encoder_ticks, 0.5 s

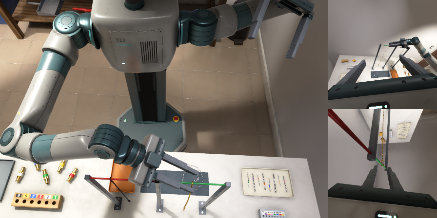R joints 80 19 -62 106 -107 57 -162, 624 158 550, 29 83 -48, -93 36 6, 38. L joints 97 112 -28 134 -50 76 43, 294 400 727, 79 -38 -49, -17 -90 41, 128. Torso joints 833. Camera 772 79 1247, -48 2 -88, 3 100 0
2954,2268,1345,3257,833,2692,201,38,3155,3317,1727,3572,1480,2917,2540,128,833

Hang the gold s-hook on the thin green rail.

3017,2260,1368,3316,839,2744,298,70,3155,3317,1726,3572,1480,2917,2540,128,833
